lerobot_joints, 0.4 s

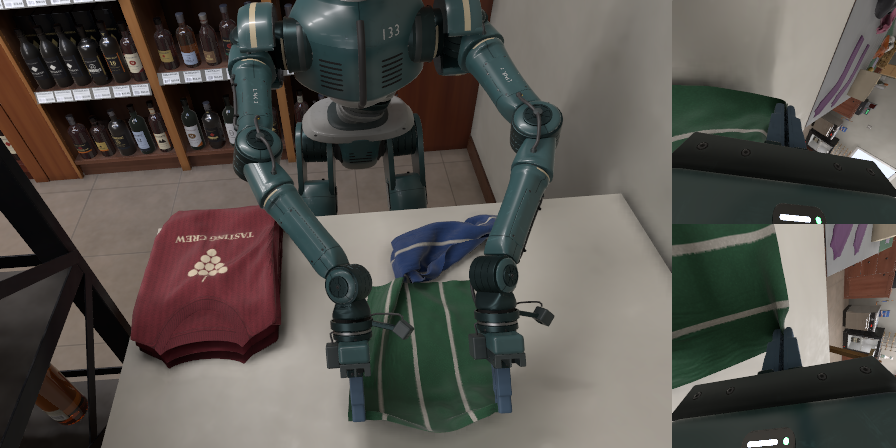R joints 82 0 -106 35 -124 40 -30, 758 -62 876, 74 0 -67, 67 -1 74, 3. L joints 81 17 -102 48 -126 37 145, 760 172 876, 74 0 -67, 67 -1 74, 2. Torso joints 373. Base. Camera 1081 -65 1678, -68 -1 -73, 5 100 -6
{"right_j1.pos": 81.5, "right_j2.pos": 0.4, "right_j3.pos": -105.9, "right_j4.pos": 35.4, "right_j5.pos": -123.5, "right_j6.pos": 39.7, "right_j7.pos": -30.0, "right_grip.pos": 2, "left_j1.pos": 81.3, "left_j2.pos": 17.4, "left_j3.pos": -102.0, "left_j4.pos": 47.8, "left_j5.pos": -125.7, "left_j6.pos": 36.6, "left_j7.pos": 144.6, "left_grip.pos": 2, "t1.pos": 372.7, "forward.pos": 0.0, "left.pos": 0.0, "turn_left.pos": 0.0}

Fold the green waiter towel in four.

{"right_j1.pos": 84.8, "right_j2.pos": 5.1, "right_j3.pos": -106.5, "right_j4.pos": 46.9, "right_j5.pos": -124.7, "right_j6.pos": 45.1, "right_j7.pos": -25.5, "right_grip.pos": 0, "left_j1.pos": 84.8, "left_j2.pos": 21.6, "left_j3.pos": -104.7, "left_j4.pos": 57.2, "left_j5.pos": -125.7, "left_j6.pos": 40.2, "left_j7.pos": 149.6, "left_grip.pos": 0, "t1.pos": 373.4, "forward.pos": -0.1, "left.pos": 0.1, "turn_left.pos": 0.0}
